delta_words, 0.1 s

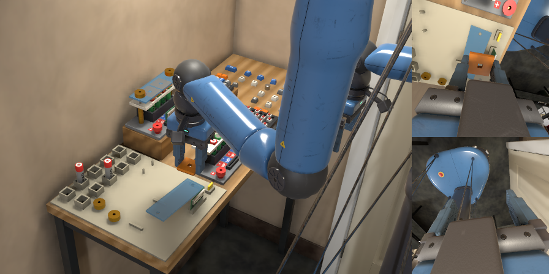R 363 777 1067, 0 100 0, 58 0 82, 94. L -12 772 939, 0 100 -1, 89 0 -45, 42. Base. Camera 876, 2 60 80, 100 -3 0

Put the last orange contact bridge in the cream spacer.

R right 0 L right 17 up 14 away 47 cw 2 close 4 B500500500
